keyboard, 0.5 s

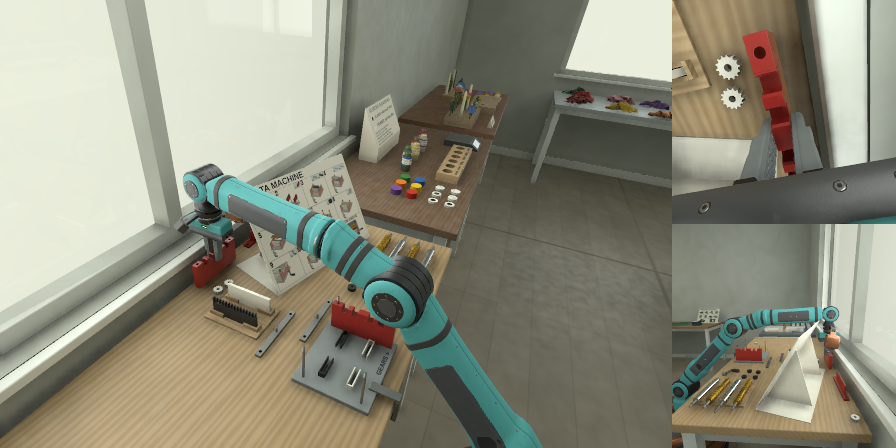R -305 667 883, 0 100 0, -91 0 42, 16. Base. Camera 740, 3 53 85, 100 -6 0

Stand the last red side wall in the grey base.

> d1 r30 s103 q14 x16
